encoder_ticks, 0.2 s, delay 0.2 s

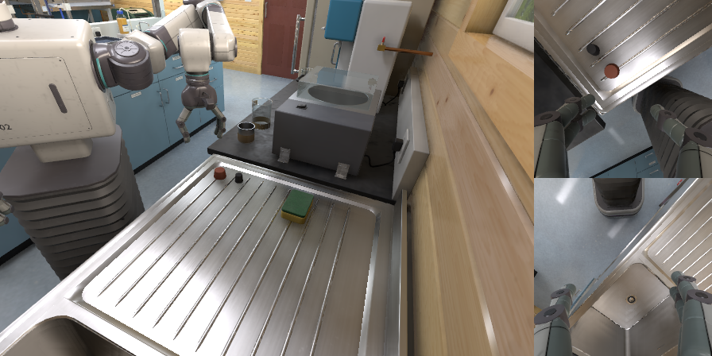R joints 120 15 -89 88 110 -97 -16, 565 14 1131, 0 0 -100, 0 100 0, 126, tips 0 -75 146, 12 74 147, -12 74 147. L joints 71 138 -59 143 -68 81 -74, 223 416 1028, 0 0 -100, 13 -99 0, 76, tips 0 47 146, 12 -46 147, -12 -46 147. Torso joints 225. Camera 934 311 1396, -74 33 -59, 37 93 5
3411,2221,1039,3051,3304,941,1872,126,0,-75,146,12,74,147,-12,74,147,2859,3620,1381,3674,1271,2969,1208,76,0,47,146,12,-46,147,-12,-46,147,225

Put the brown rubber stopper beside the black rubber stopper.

done
